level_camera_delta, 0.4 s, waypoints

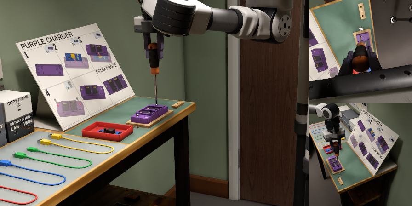R -15 322 1616, 1 100 0, 87 -1 -49, 32. Camera 518, -1 29 96, 100 5 0

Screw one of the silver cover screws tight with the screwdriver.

R503502497499610501490
